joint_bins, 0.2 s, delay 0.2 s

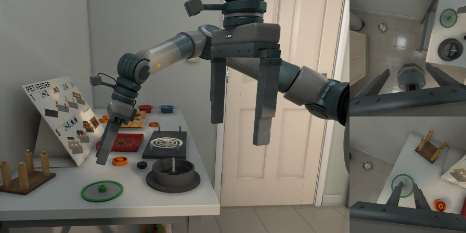R joints -56 144 46 83 -75 55 -140, 776 -332 95, 37 -2 -93, -3 -100 0, 37. L joints 119 13 -90 85 -62 98 -105, 562 -11 248, 0 0 -100, 0 -100 0, 128. Torso joints 544. Camera 816 370 366, -33 -92 -22, -94 34 1

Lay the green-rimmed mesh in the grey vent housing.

127 129 127 129 127 126 130 73 128 128 128 128 128 128 128 255 128
